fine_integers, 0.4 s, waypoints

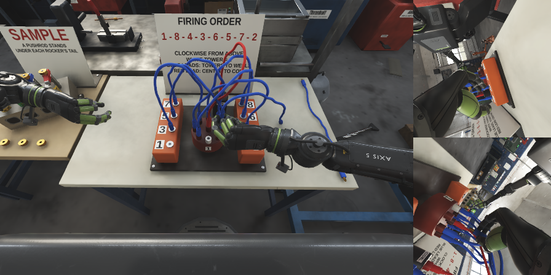R 387 -41 1057, 87 48 -12, -49 87 -1, 8, tips 14 35 124, 22 58 125, 5 57 125, -10 43 56, -22 42 51. L 472 340 1001, 55 -67 -50, 77 64 0, 40, tips 15 -19 125, 24 -74 125, 6 -74 126, -10 -40 66, -22 -40 59. Base. Head 0 57. Camera 92 1 1428, 54 0 -84, 0 -100 0
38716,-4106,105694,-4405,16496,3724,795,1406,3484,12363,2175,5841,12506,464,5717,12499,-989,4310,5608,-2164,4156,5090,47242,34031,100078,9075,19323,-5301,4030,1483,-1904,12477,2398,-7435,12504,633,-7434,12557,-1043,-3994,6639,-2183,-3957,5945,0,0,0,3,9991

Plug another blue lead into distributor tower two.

38823,-3934,103626,-4418,16494,3715,0,1803,7876,9772,1940,3436,11299,495,3509,11198,-1001,4335,5597,-2123,4156,5084,47266,34045,100067,9014,19408,-5349,4092,1470,-1925,12475,2397,-7474,12529,631,-7447,12559,-955,-3981,6644,-2165,-3954,5945,-58,7,-1,-1,9990
